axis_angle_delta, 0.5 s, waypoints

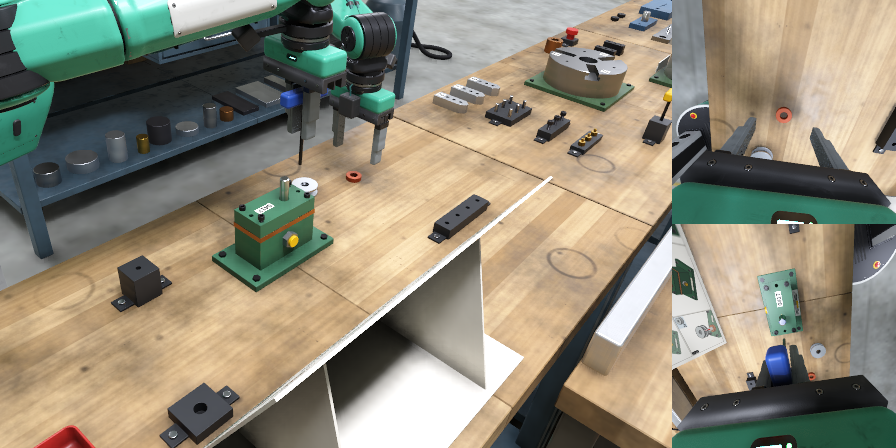R 612 192 204, 0 -1 -100, -97 23 0, 17. L 604 419 67, 0 0 -100, 97 -23 0, 80. Camera 985 -468 580, -34 74 -58, 88 46 7

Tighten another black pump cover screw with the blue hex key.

right position: -1.0 0.2 -0.2; rotation: 0.00 0.00 1.00 60.5; gripper: 0.0
left position: 0.0 0.0 0.0
